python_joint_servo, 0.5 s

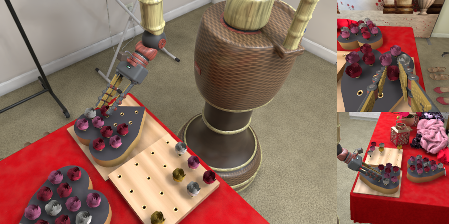R joints -3 24 51 107 154 58 -3, 584 131 92, 72 41 -55, 51 -86 3, 30. Torso joints 248. Camera 561 750 747, -19 -62 -76, -96 29 0
arm.servo_j([-0.045, 0.423, 0.884, 1.860, 2.679, 1.011, -0.046])
arm.gripper.move(0.030)
torso.move(0.248)

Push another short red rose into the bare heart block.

arm.servo_j([-0.045, 0.437, 0.887, 1.848, 2.678, 1.014, -0.044])
arm.gripper.move(0.045)
